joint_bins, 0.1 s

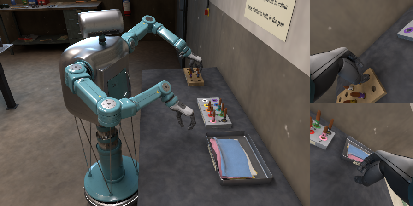R joints 85 33 -85 103 41 -77 73, 571 -115 122, 7 0 -100, 100 0 7, 20, tips 15 29 124, 21 64 125, 4 64 125. L joints 13 103 -26 111 54 -40 66, 453 526 124, 7 4 -100, -91 -40 -8, 16, tips 15 -25 124, 16 -68 126, 6 -43 74. Torso joints 312. Base. Camera 826 -1049 846, -35 78 -52, 92 39 -3

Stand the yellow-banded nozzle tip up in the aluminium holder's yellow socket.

128 128 128 128 128 128 128 54 128 128 128 128 128 128 128 128 128 133 139 109 125 131 147 128 42 128 128 128 128 128 128 128 128 128 128 128 128 128
